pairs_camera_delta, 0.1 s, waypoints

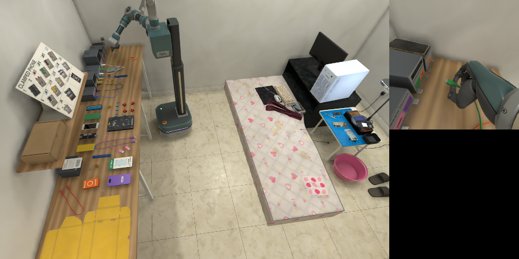R -842 -823 2180, -38 46 80, 11 -84 54, 2, tips 19 34 106, 18 58 108, 6 45 63, -10 43 56, -22 42 50. Base. Camera 1305, -1 -60 -80

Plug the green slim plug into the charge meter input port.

position x=-27 y=+13 z=+19 rotation rx=-0.1 ry=-7.3 rz=-8.9 grip=-2 thumb thumb_x=+2 thumb_y=+19 thumb_z=-12 index index_x=+4 index_y=-18 index_z=-12 middle middle_x=+0 middle_y=+0 middle_z=+0 ring ring_x=+0 ring_y=+0 ring_z=+0 little little_x=+1 little_y=-1 little_z=+1 | base forward=+0 left=+0 turn_left=+0.0
